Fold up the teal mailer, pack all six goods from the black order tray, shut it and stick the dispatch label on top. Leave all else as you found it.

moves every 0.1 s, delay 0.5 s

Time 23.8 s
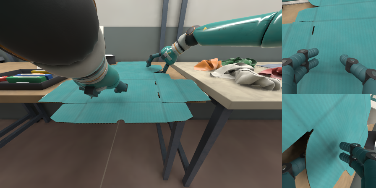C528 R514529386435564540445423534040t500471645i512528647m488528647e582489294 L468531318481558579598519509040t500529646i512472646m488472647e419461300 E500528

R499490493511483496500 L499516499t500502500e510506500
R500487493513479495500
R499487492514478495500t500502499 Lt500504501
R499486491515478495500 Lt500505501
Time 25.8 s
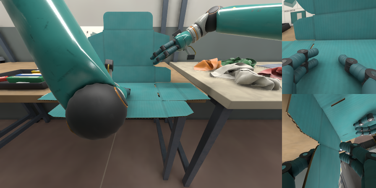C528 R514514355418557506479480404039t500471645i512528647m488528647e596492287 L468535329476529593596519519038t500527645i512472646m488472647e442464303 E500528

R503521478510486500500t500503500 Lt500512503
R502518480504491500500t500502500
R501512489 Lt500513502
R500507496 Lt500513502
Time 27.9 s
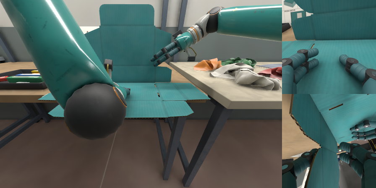C528 R514514357418558505476475406037t500473646i512528647m488528647e595491288 L468535329476529593596519519039t500528645i512472646m488473646e441463303 E500528

R503500472515480491500t500497500i500503500m500503500e513501491 L505497484494485479500t500495499e494490499
R499499472515480491500t500496500i500503500m500504500 L505496485494485479500t500499500i500498500m500498500e489492499
R497500469515481490500t500496500i500505500m500504500 L505498485494485479500i500499500m500499500e486495500
R494500469513486488500 L505497485494485479500t500501500i500498500m500497500e482499500
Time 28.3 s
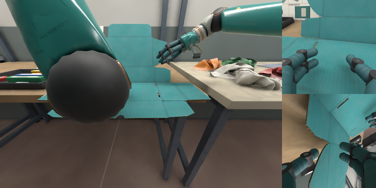C528 R526514363421560510458458419041t500470646i512529647m488529647e598487287 L469529322471540587595504530052t500541647i512471646m488472646e447450301 E500528

R492504477506501488500t500498500 L505498484494485479500i500496500m500496500e479502501
R489505489498516489500i500501500 L504497485494485479500t500503500i500495500m500495500
R489507495493523490500m500501500 L504498485494485479500
R489505499493525492500 L504497485495485479500t500503500i500496500m500496500
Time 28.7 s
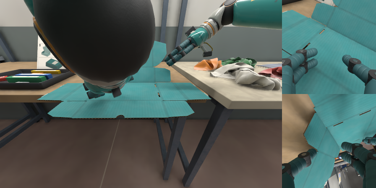C528 R528514353426568504477480405048t500467646i512532647m488532647e603487284 L471528316468555577585481549047t500534645i512470646m488470646e445446301 E500528

R490506499493525493500 L505497485495485479500
R489507499492525493500 L505497485494485479500t500503500i500497500m500497500e478504497
R489507500492526492500 L504498485494486480500e477503497
R489506500493526492500 L503498486495486481500
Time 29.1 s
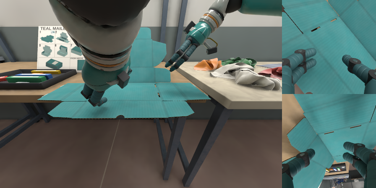C528 R525515343440579510475493404054t500464646i512535647m488535647e607484281 L474527308472570565562462569050t500534645i512467646m488467646e436446301 E500528

R490506500493525492500 L503498489496489485500
R490506500493525493500 L502498492497493489500
R490507500492526493500 L501500496499496494500
R489506501492526492500
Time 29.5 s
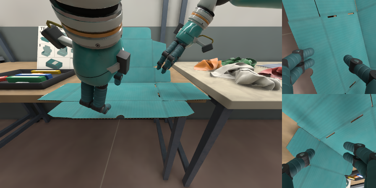C528 R521518343456587520440488421054t500464646i512535647m488535647e604481285 L476526301482582554530452583056t500537645i512464646m488464646e426448300 E500528

R490506501493525492500
R491506501494523493500 L500500500
R492505500495519494500
R494503500496514496500
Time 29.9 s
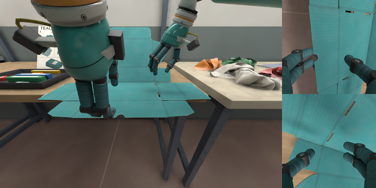C528 R516521343478595523411490455054t500464646i512535647m488535647e591479293 L478525296495588547503453588058t500538645i512463646m488463646e417451299 E500528

R497502500498507498500
R499501500
hold
hold
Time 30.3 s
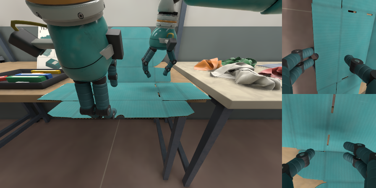C528 R513524343494598518401497487054t500464646i512535647m488535647e581478297 L478525296495588547502453588058t500538645i512463646m488463646e418451299 E500528

B500503500
B500509500
B500517500
B500523500
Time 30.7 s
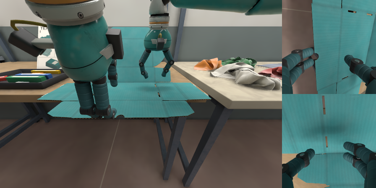C528 R511525343500599514400500500054t500464646i512535647m488535647e576478299 L478525296495588547502453588058t500538645i512463646m488463646e418451299 E500528

B500525500
B500522500
B500514500
hold
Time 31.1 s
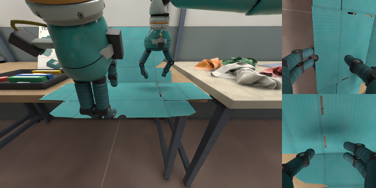C528 R511525343500599514400500500054t500464646i512535647m488535647e576478299 L478525296494588547503453588058t500538645i512463646m488463646e418451299 E500528

hold
hold
hold
hold
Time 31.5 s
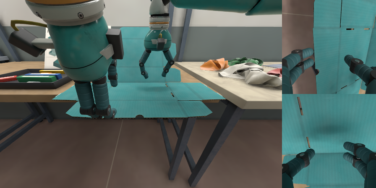C528 R511525343500599514400500500054t500464646i512535647m488535647e576478299 L478525296495588547502453588058t500538645i512463646m488463646e418451299 E500528

hold
hold
R500508499 L501514500
R499516498500499500500 L501528500500499500500
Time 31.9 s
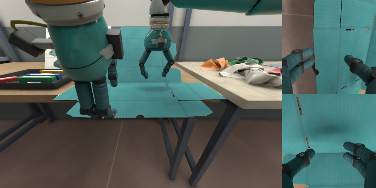C528 R511525343500599514400500500054t500464646i512535647m488535647e575478299 L478525296495588547503453588058t500538645i512463646m488463646e417451299 E500528

R498520497 L501533501
R499520497 L502530504500499499500e504520502
R499519497 L501518511
R499515498500499500500 L500504518500500500500
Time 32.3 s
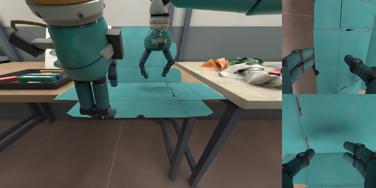C528 R511526343500599514400500500054t500464646i512535647m488535647e576479299 L478527296495588547502453588059t500538645i512463646m488463646e418453299 E500528

R500512499 L499490517
Ri500503502 L499479515
Ri500504503 L500471515
R502510498499500498500i500505503 L500468519e492473494
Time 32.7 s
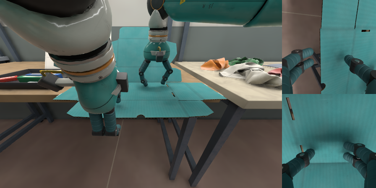C528 R511533342500599514400500499054t500464646i512535646m488535647e576482298 L479539297494588547501453588059t500538645i512463646m488463646e420461300 E500528

L500467528i500503501
R502511498i500506503 L500471536i500505501m500504501
Ri500506503 L499482542i500507500
Ri500507504 L499493546501500501500i500509500m500508500
